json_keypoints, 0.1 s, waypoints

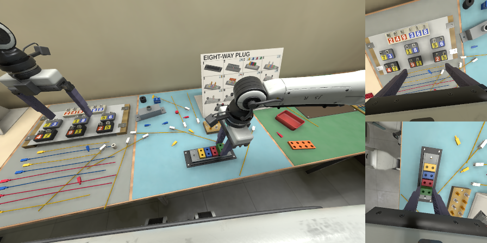R 361 -183 54, 0 0 -100, 100 8 0, 37. L 510 390 147, 0 0 -100, 0 -100 0, 128. Base. Head -6 50. Camera 147 -8 486, 64 -6 -76, -10 -100 0
{"right": {"points": [360.8, -182.5, 174.0, 332.2, -184.8, 54.0, 389.1, -180.4, 53.9]}, "left": {"points": [510.3, 389.8, 267.2, 510.3, 315.8, 147.1, 510.3, 463.8, 147.2]}, "base": [0.0, 0.0, 0.000], "head": [-0.100, 0.870]}

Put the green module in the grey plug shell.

{"right": {"points": [360.0, -182.2, 173.3, 350.3, -183.2, 53.2, 370.6, -181.3, 53.3]}, "left": {"points": [510.2, 390.2, 266.9, 510.1, 316.2, 146.9, 510.1, 464.2, 146.9]}, "base": [-0.1, 0.2, -0.001], "head": [-0.098, 0.870]}
